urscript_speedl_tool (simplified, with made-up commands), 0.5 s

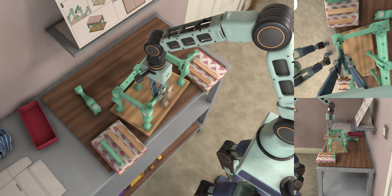R 62 981 616, 6 100 -5, -81 8 57, 14. Base. Camera 1966, 2 85 52, 100 -2 0

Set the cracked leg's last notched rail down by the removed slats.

speedl(in_tool([0.001, -0.002, -0.031, -0.02, 0.00, 0.00]), a=5)
rq_move(255)
set_base([0.000, 0.000, 0.000])
